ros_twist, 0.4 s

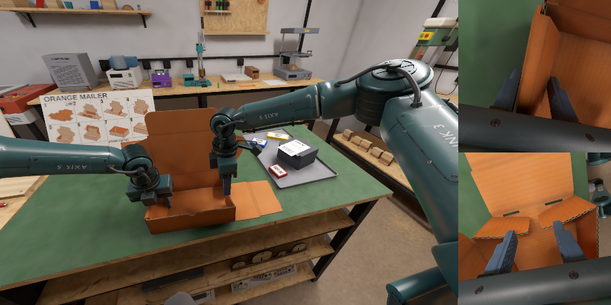R 482 -102 84, -2 1 -100, -100 9 3, 50. L 502 104 23, 16 -4 -99, -7 -100 3, 37. Base. Camera 112 -21 471, 79 -20 -57, -24 -97 0

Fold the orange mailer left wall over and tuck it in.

right_twist: {linear: {x: 0.000, y: 0.000, z: 0.000}, angular: {x: 0.00, y: 0.00, z: 0.00}}
right_gripper: {position: 0.054}
left_twist: {linear: {x: 0.017, y: 0.025, z: 0.003}, angular: {x: 0.04, y: -0.28, z: 0.00}}
left_gripper: {position: 0.022}
cmd_vel: {linear: {x: 0.000, y: 0.000}, angular: {z: 0.000}}
